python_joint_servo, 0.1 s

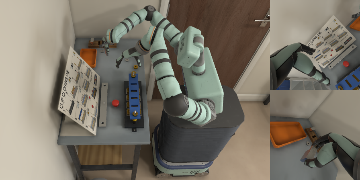R joints 115 75 -91 100 115 -123 157, 593 -337 132, 1 0 -100, 37 -93 1, 41, tips 13 10 104, 20 63 105, 5 63 105. L joints 152 57 -79 97 143 -119 113, 466 52 391, 0 0 -100, -100 0 0, 81, tips 13 10 103, 18 -89 104, 3 -90 105. Torso joints 125. Base. Camera 511 822 1195, -7 -61 -79, -100 4 5
right.servo_j([2.007, 1.313, -1.587, 1.738, 2.014, -2.148, 2.739])
right.gripper.move(0.041)
right.move_thumb(0.013, 0.010, 0.104)
right.move_index(0.020, 0.063, 0.105)
right.move_middle(0.005, 0.063, 0.105)
left.servo_j([2.657, 1.000, -1.380, 1.686, 2.492, -2.070, 1.974])
left.gripper.move(0.081)
left.move_thumb(0.013, 0.010, 0.103)
left.move_index(0.018, -0.089, 0.104)
left.move_middle(0.003, -0.090, 0.105)
torso.move(0.125)
base.move(0.000, 0.000, 0.000)

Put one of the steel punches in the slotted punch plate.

right.servo_j([2.066, 1.291, -1.581, 1.874, 2.068, -2.171, 2.772])
right.gripper.move(0.026)
right.move_thumb(0.014, 0.031, 0.101)
right.move_index(0.019, 0.052, 0.103)
right.move_middle(0.005, 0.054, 0.102)
left.servo_j([2.656, 1.001, -1.379, 1.688, 2.491, -2.069, 1.974])
